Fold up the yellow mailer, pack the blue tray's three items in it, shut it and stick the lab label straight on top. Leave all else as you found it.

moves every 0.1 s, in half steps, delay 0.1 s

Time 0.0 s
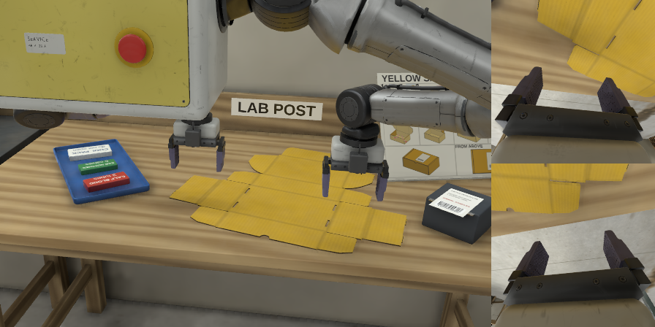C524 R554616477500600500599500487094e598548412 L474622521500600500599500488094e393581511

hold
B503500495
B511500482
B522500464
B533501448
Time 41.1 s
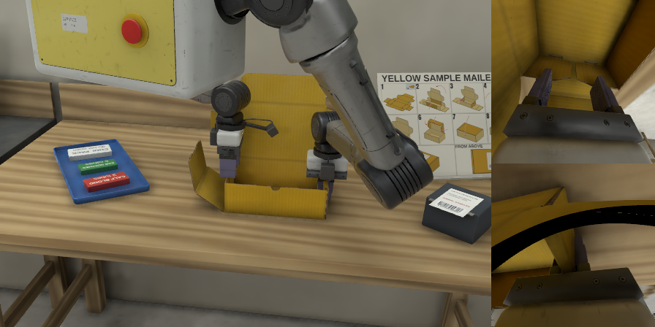C524 R551647533501600500599499488009e565592452 L493633539500600500490500401066e418571569

R504538494498500500504
R504534494
hold
hold
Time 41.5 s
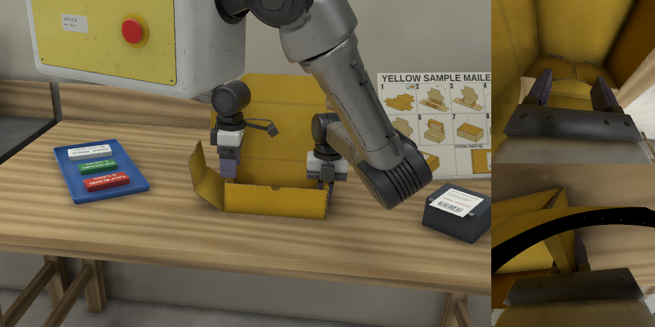C524 R551647533500600500599500488009e565592452 L493633539500600500490500401066e418571569

hold
hold
R504528494 L500474500
R504522494 L500442502498494498460e498476518
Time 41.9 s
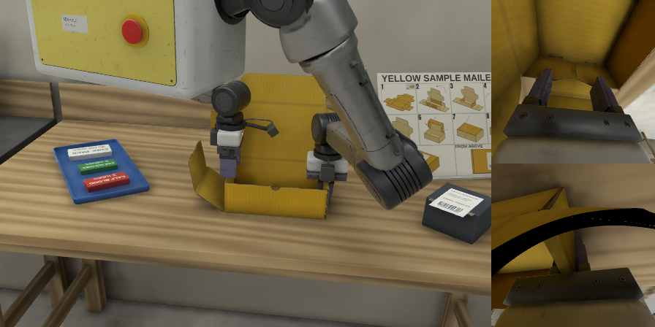C524 R551647533500600500599500488009e565592452 L493631539500600500490500401066e418571569

R504516494 L488426504496470496460e476478518
R504512494 L470436500492442494460e450492508
L456454496488426492500
L454466496486420490500
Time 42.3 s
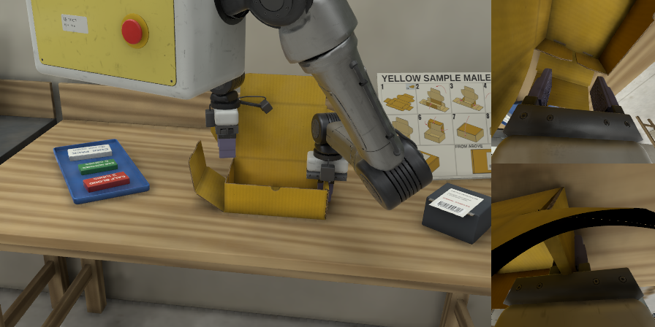C524 R551647533500600500599500488009e565592452 L488618540505600496523495403060e410569571

L452476496486418490460
L448482496486418490462
L440492500484420486500
L430504504482422480500
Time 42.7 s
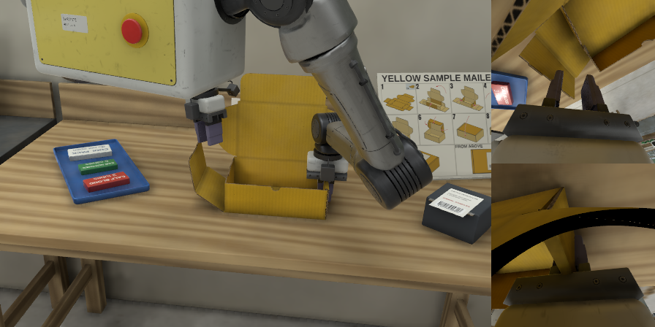C524 R551647533500600500599500488009e565592452 L478614540517598492571482432026e391572566

L418520508478424472500
L412532512478430466500e336472436
L414536512480440466500e352458438
L428532512484450472500
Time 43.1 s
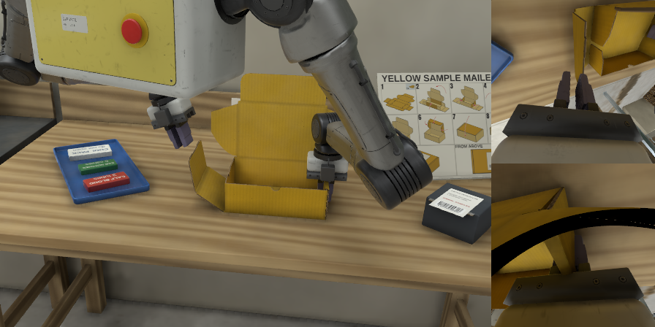C524 R551647532500600500599500488009e565592452 L460619542542591492588458477013e361568554

L458520506490470482500
hold
hold
hold
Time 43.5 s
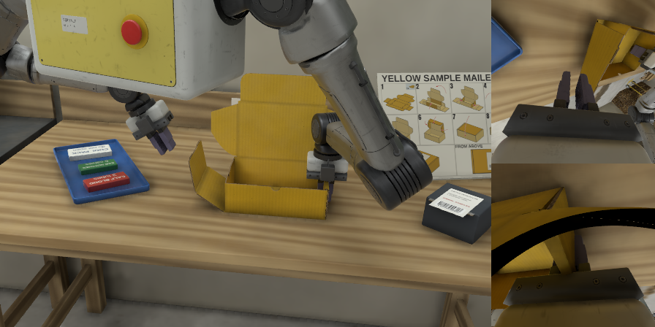C524 R551647532500600500599500488009e565592452 L455621543550587495586450490013e352564550

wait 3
L498502496
hold
hold
L500500498
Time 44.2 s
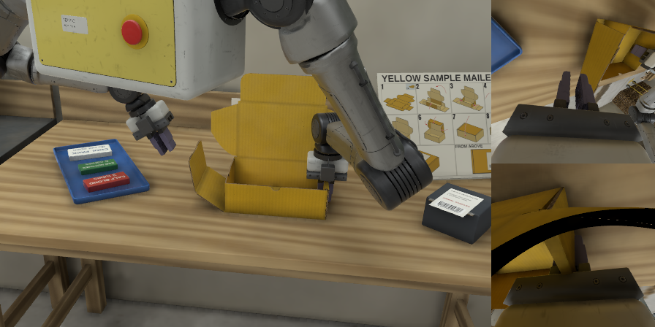C524 R551647532500600500599500488009e565592452 L455622543550587494586450490013e352565550

hold
L514510498498500496500
L538530496498500490500
L552552494498500488503
L550566492498500488500
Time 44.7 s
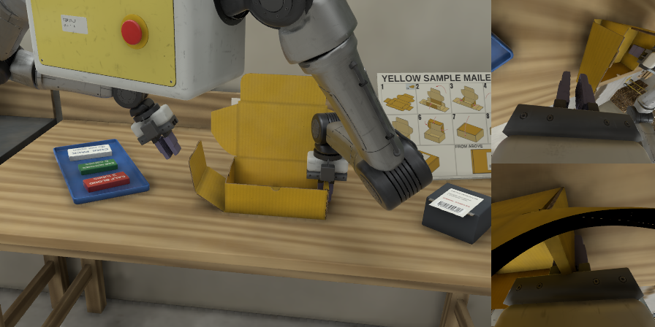C524 R551647532500600500599500488009e565592452 L461627543554584494583446491013e357570548

L544562494498500486520
L546546492498500478500
L552518492498500476529
L554488492498498478500
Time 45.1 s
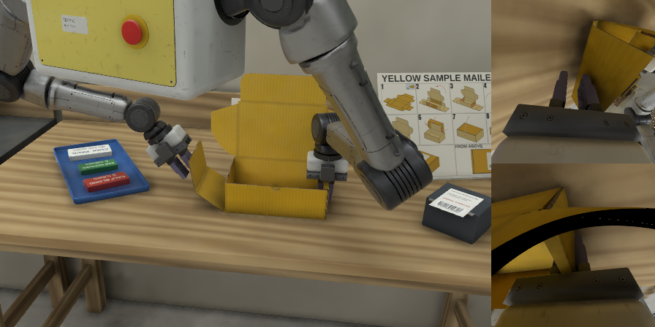C524 R551647532500600500599500488009e565592452 L471636541565576492575435492030e363578545

L558474492498498484500
L558476492e540520506
L560482492
L560486492
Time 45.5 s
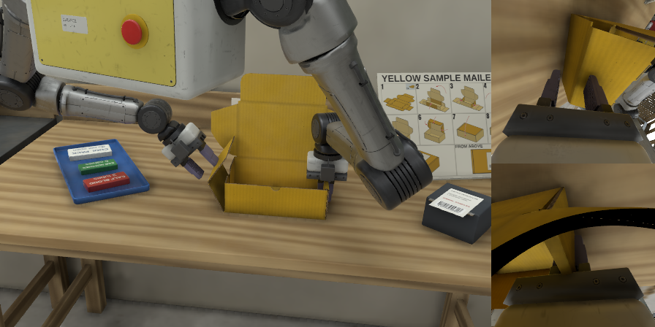C524 R551647532500600500599500488009e565592452 L483632540570571492571430493042e370583546

L560496492
L556506492500500498500
L546518494502500510500
L528528494504500528500
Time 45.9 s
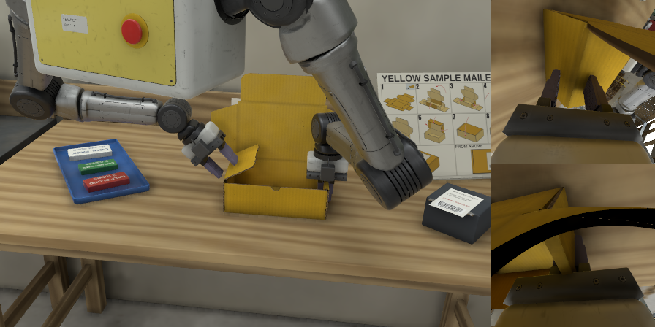C524 R551647532500600500599500488009e565592452 L494632539569572492572431492042e381588545

L518532496506502546500
L510532496506502556500
L506530498506500560497e594504524
L504532498506500562506e598500520
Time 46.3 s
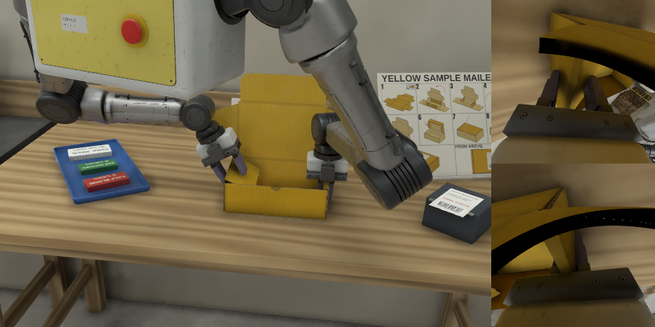C524 R551647532500600500599500488009e565592452 L496638539539592495591461490043e397590548

L502534498506500558490e596500512
L498532498506500554500e588500504
L498528498506500538490
L496520498504500520490
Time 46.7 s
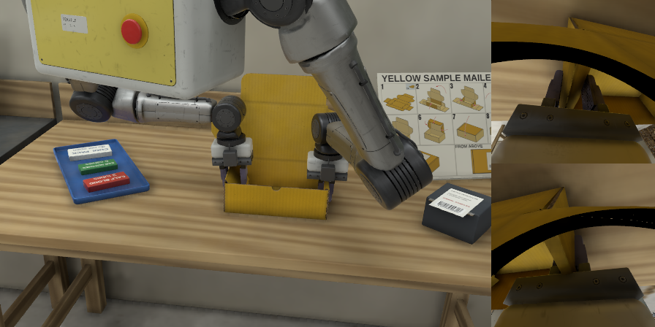C524 R552647532501600500599499488009e565592452 L496643539503600500599497489031e414590550

L492514498500500506490
L488514498498500500490
L486512498498500498490
L484510498500500498490
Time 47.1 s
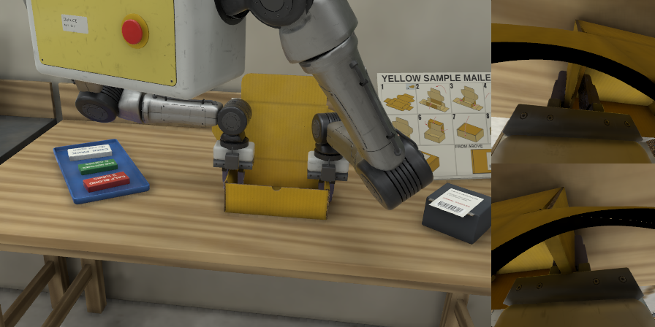C524 R552647532501600500599499488009e565592452 L495644539500600500599500489021e414590550

L484512498500500500490
L486518498500500500491
L490524498498500502492
L492528498
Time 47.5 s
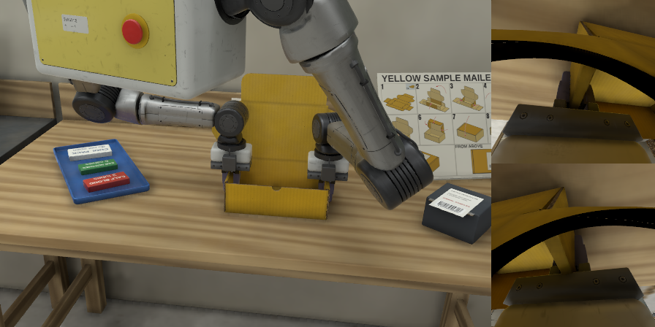C524 R552647532501600500599499488009e565592452 L493646539500600500599500489011e413590550

L494530498
L494534498
L494536496500500498496
hold
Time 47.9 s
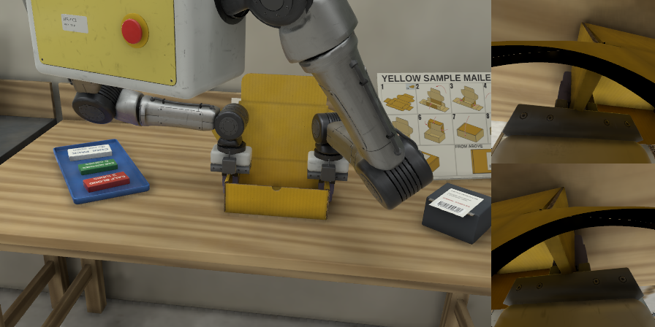C524 R552647532501600500599499488009e565592452 L493647539500600500599500489009e413591549

hold
hold
R500500496500500500500 L500500496500500500500
hold
hold
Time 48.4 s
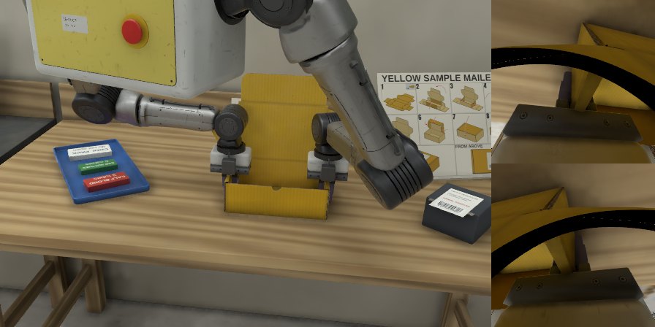C524 R552647532501600500599499488009e565592452 L493647539499600500599501489009e413591549

hold
hold
R500502502500500500536 L500502500500500500536
hold
hold
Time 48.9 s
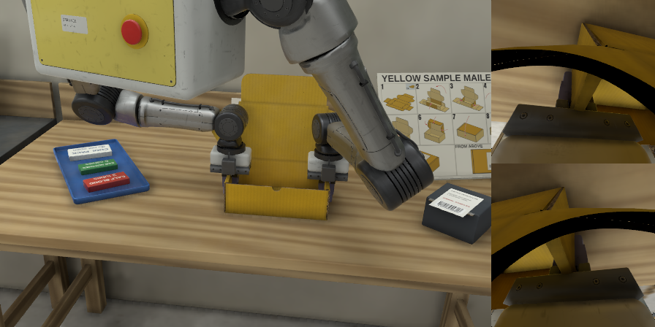C524 R552647532501600500599499488010e565592452 L493647539500600500599500489009e413591549

hold
R500504500
hold
hold
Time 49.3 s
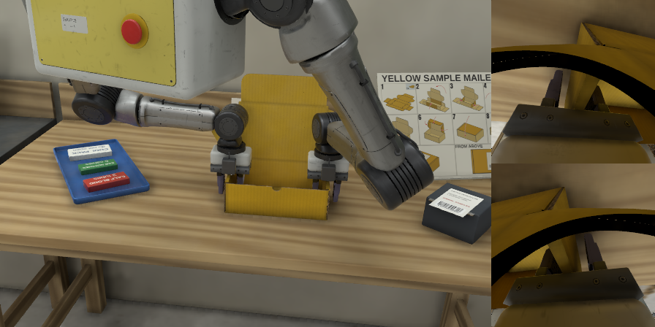C524 R552647532501600500599499488045e565592452 L493647539500600500599500489044e413591549

hold
R500502500
R498498500 L496508500
R496492500 L494508500
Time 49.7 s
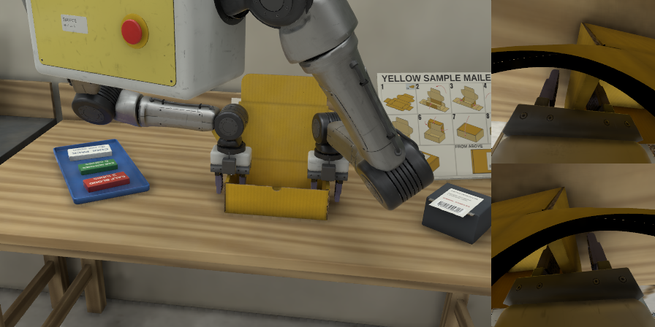C524 R552647532501600500599499488045e565592452 L493647539500600500599500489045e413591549

R498482500 L494500500
R500466498500498500500 L494488500
R504438494 L496476498
R506416490 L498462498
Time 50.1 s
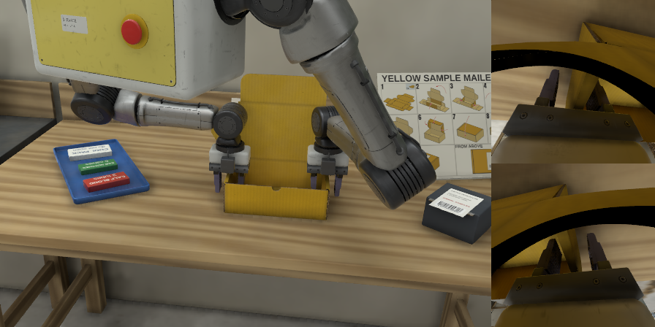C524 R551639531501600500599499489045e567591451 L492645539500600500599500489045e412591550

R508410490 L496436496
R506424490 L492416492e494482522
R502454494 L490412490e496480524
L490426492
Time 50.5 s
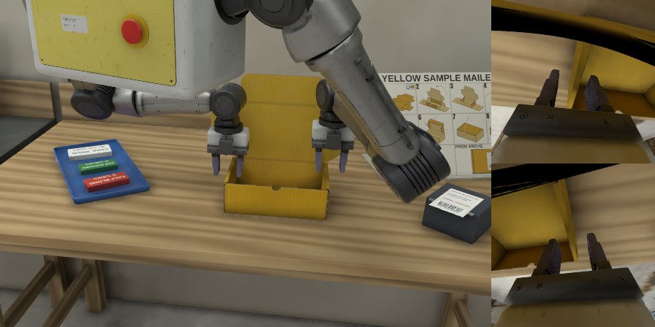C524 R552624530501600500599499489045e572588451 L491630537500600500599500489045e411588553

R500500500 L494456496
hold
L500500498
hold
hold
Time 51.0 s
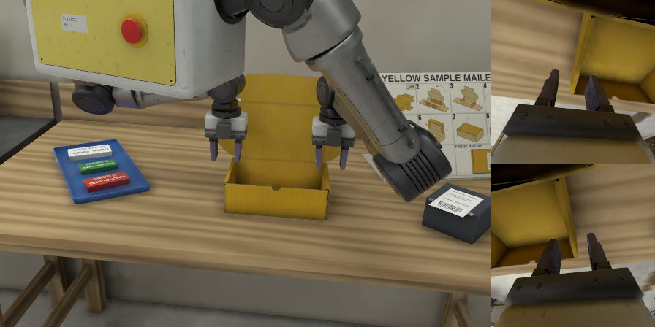C524 R552624530501600500599499489045e572587451 L490624537500600500599500489045e411587554

hold
R500500502 L500502502
R500500504
hold
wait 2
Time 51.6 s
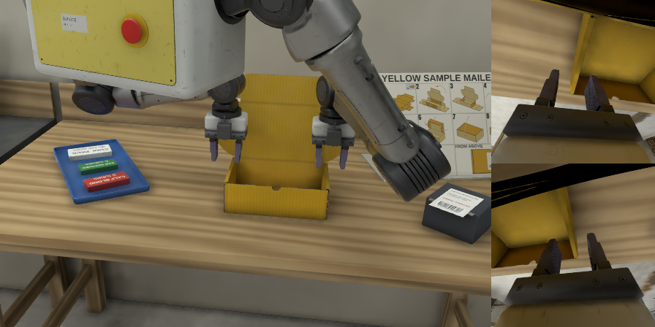C524 R552624530501600500599499489045e572587451 L490624537500600500599500489045e411587554

B499499498
B492497487
B480493470
B469489453
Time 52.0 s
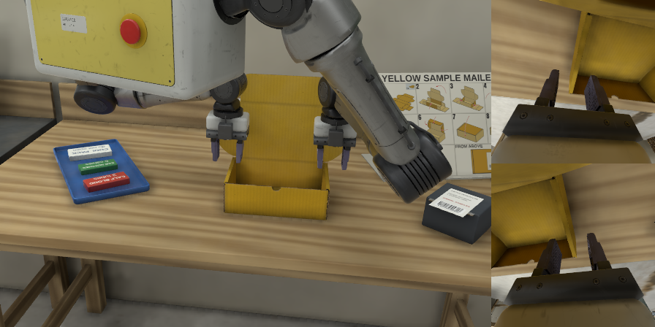C524 R554624525501600500599499486045e571587444 L493624534500600500599500485045e414587553

B464485446
B468485450
B478489464
B490495484
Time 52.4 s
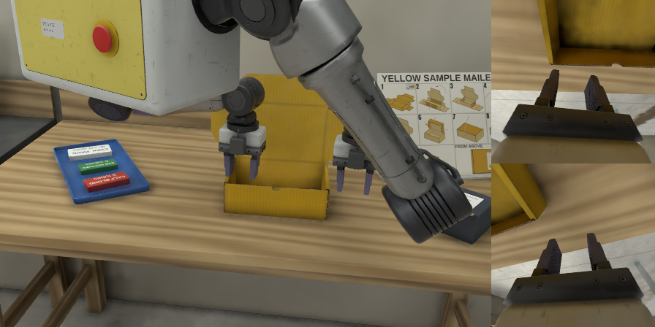C524 R561624494501600500596499472045e566587414 L501624511500600500596500472045e426587544

hold
hold
hold
hold
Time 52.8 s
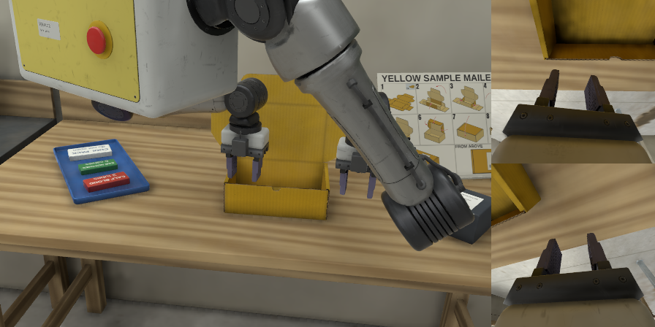C524 R561624495501600500596499472045e566588414 L501624512500600500596500471045e427587543

L500500498
hold
hold
hold
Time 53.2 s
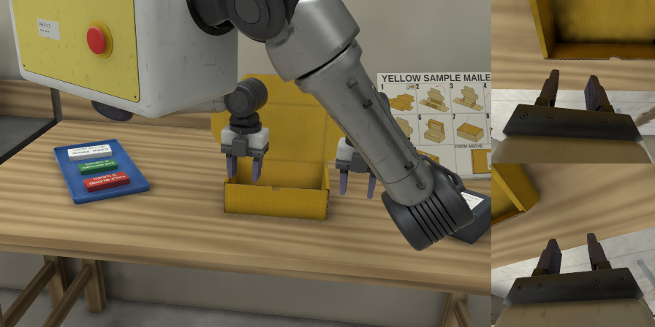C524 R561624495501600500596499472045e566588414 L501624512500600500596500471045e427587543

R510486520504486502505 L470502512500506500526
R522470542508470506500 L438506524500514500500
R532454566512456510500 L408510538500520500500
R536448574514450510500 L396510542500524500500
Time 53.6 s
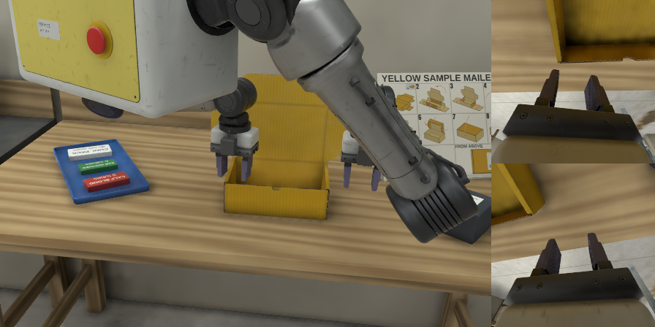C524 R565619502497600504599504490050e570584419 L491625516500600500593500464045e416585547

R540444574516446510500 L392510544500524500500
R536446572518444510500 L392510544500524500500e386448532
R532450566518444512500 L392510544500524500500e388440526
R530454560516444512500 L390510544500524500500e390434520
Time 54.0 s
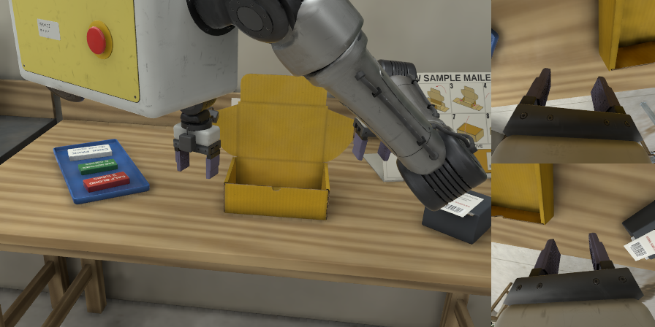C524 R572608517485598513595510529050e576577430 L469627525500600500585500448071e392575553

R526458554516444510500 L390510542500524502500
R524462550516444510500 L392510542500524502500
R520464546516444510500 L392510544498524500500
R520466542516444510500 L392510544498526500500
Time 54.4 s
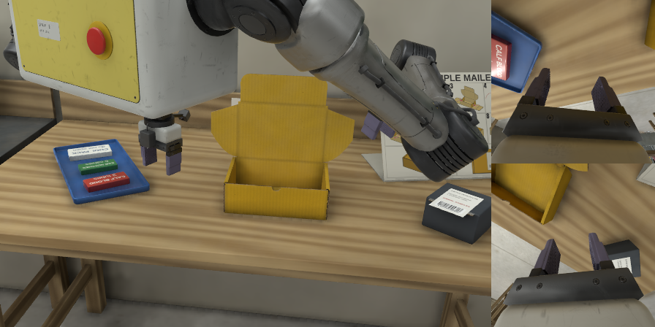C524 R578600527472595515575512565050e579570441 L446629534500600500575500434071e371560554

R516466538518444510500 L392510544500524500500
R516468534518446512500 L392510542500524500500
R516468534516444512500 L392510544500524500500
R516470534516444510500 L394508544500524500500
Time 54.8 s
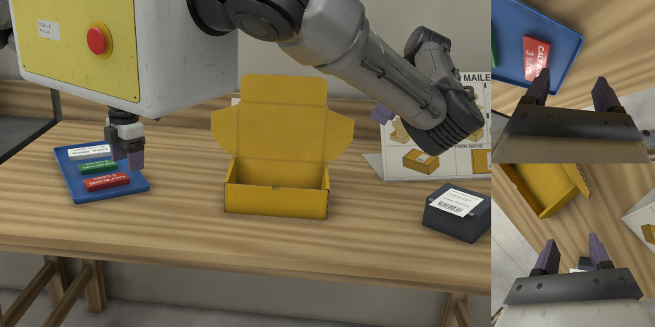C524 R581593534459590512544508590050e579563451 L424631543500600500562500422071e355543551

R516468534516446510500 L404508540500522500500
R514472530514450508500 L420508530500518500500
R508482518510468506500 L454504518
hold
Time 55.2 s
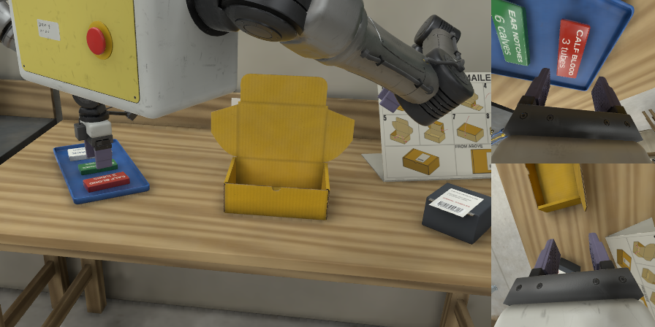C524 R583588541450587506512500599050e578555461 L408632549500600500552500415071e347531548

R502500498500498500500 L500500498500500500500
hold
L500500500
hold
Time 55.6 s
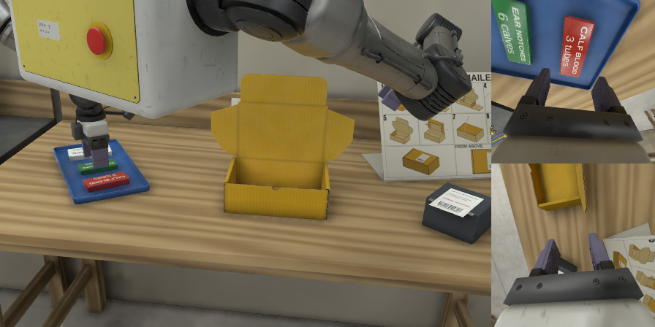C524 R583588540450587505511500599050e578554462 L408632549500600500552500414071e347531548

hold
L514524506
L526548514
L528560514
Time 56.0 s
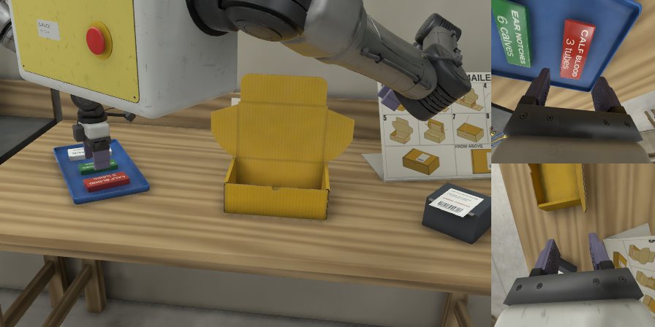C524 R583588540450587505511500599050e578554462 L410637550500600500552500415071e350536549

L520558510500500502495
L508556506
L502550502502500500500e520532504
L500530500
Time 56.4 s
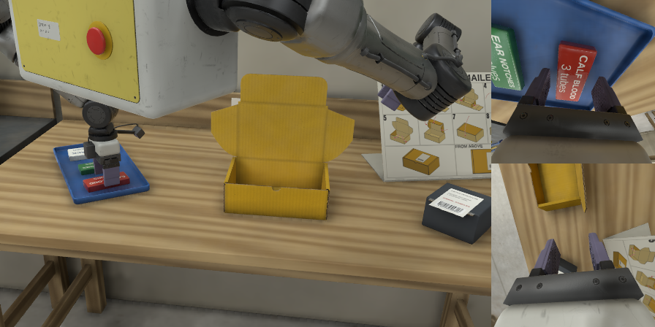C524 R584588540450587505511500599050e578554462 L413648552500600500552500415069e354545550

L500510500500500500495
L500500500500500500495
L500500500500500500495
L500500500500500500495
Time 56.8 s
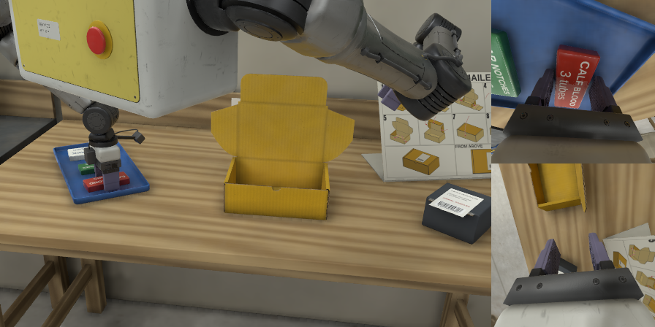C524 R583588540450587505511500599050e578554462 L413650552500600500552500415059e355546550

L500500500500500500495
L500498500500500500495
L500500500500500500495
L500500500500500500495
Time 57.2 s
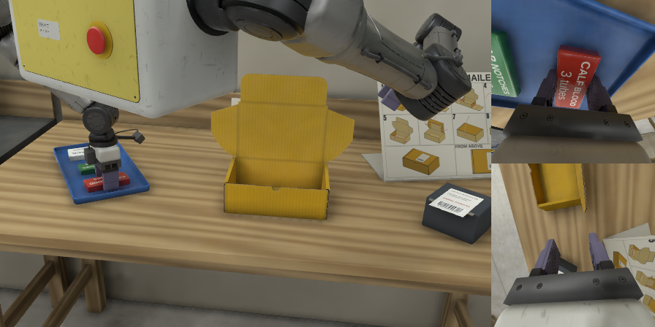C524 R583588540450587505511500599050e578554462 L413650552500600500552500415049e355546550

L500500500500500500495
hold
hold
L500500500500500500495
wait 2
L500466500
L502428500
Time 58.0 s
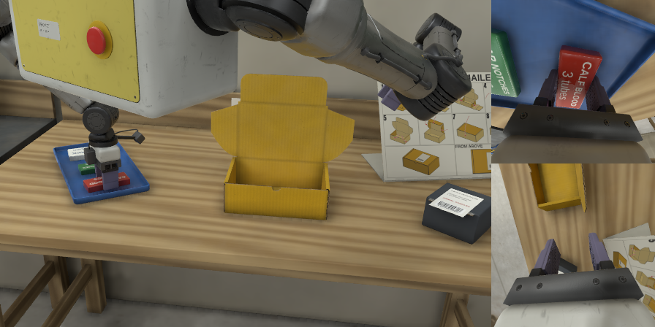C524 R584588540450587505511500599050e578554462 L413648551500600500552500415047e354544550

L510398500500498500500
L528394496500494500500
R500500500 L564420490500486500500
L598454484500480500500
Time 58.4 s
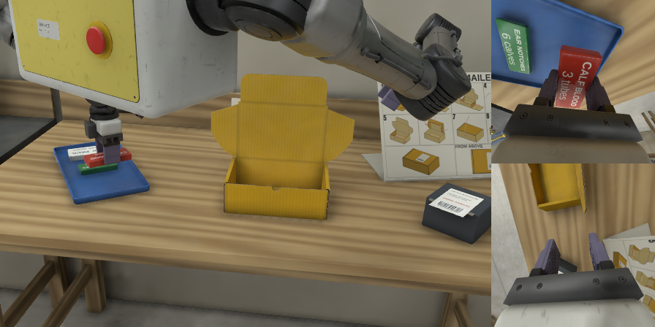C524 R583588540450587505511500599050e578554462 L419628551500600501556501417047e351536551

L622482480498476500500
L626492480500474500500
L624498482500474500500e594582528
L622500480500474500500
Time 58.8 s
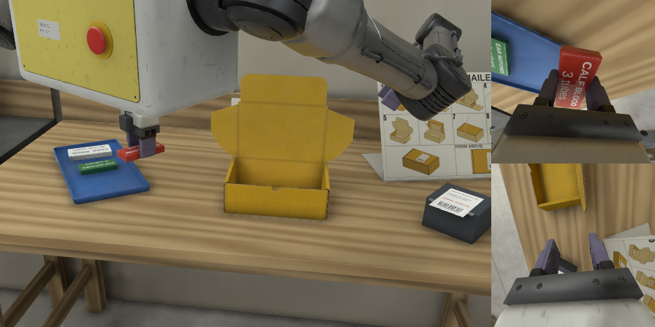C524 R583588540450587505511500599050e578554462 L443626547499600500570500428047e367552556

L624498480500474498500
L624498480500474498500
L622498480500476500500
L622500480500476500500
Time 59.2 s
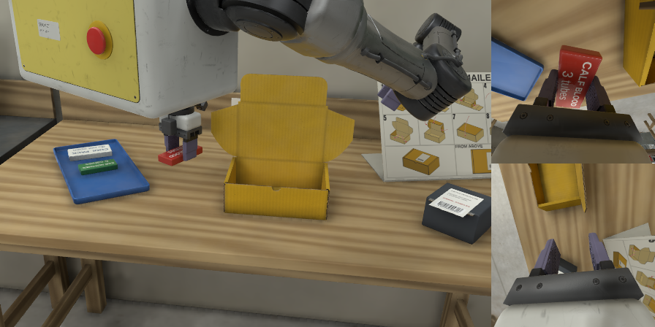C524 R583588540450587505511500599050e578554462 L468625543500600500582500442047e389567559

L622500480502474500500e620546494
L622498482502474500500e620536490
L622498482500474500500e620530484
L622498480500474498500
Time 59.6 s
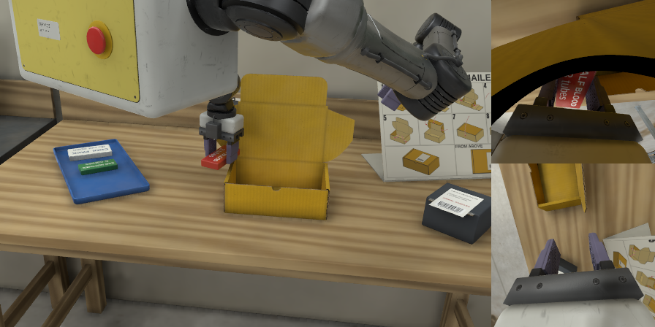C524 R583588540450587505511500599050e578554462 L494625539499600500591501458047e414575557

L622498480500474498500
L622498480500476498500
L622498482502476500500
L620496482502476500500
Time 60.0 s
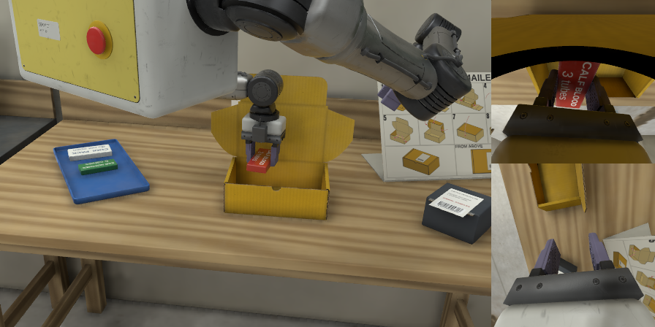C524 R583588540450587505511500599050e578554462 L519625535499600500597501475047e438578549

L608498482500476498500e604488460
L590498486500480498500
L552500494
hold
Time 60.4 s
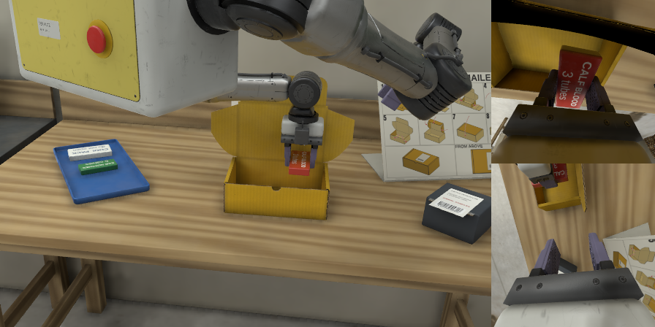C524 R584588540450587505511500599050e578554462 L537625532500600500599500488047e456576542

hold
L498500500
L502504500
L506526504500498500500
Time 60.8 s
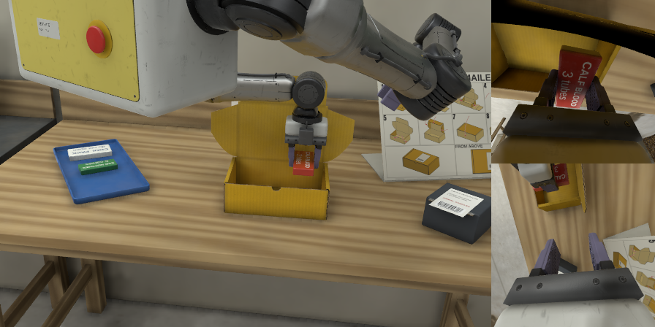C524 R583588540450587505511500599050e578554462 L537625532500600500599500488047e456576542

L506554508
L504574506
L502578502
L500574500
